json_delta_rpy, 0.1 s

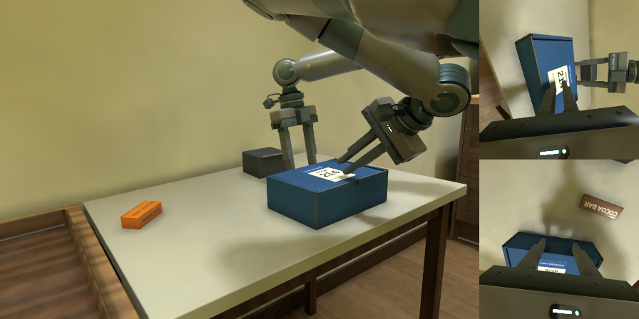R 683 -92 75, -21 -1 -98, 7 -100 0, 70. L 528 -92 117, 76 5 -64, 64 4 77, 16. Base. Camera 11 477 322, 85 -47 -24, -50 -86 -6

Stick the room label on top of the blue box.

{"left": {"position": {"x": 0.2, "y": 0.1, "z": -0.9}}}
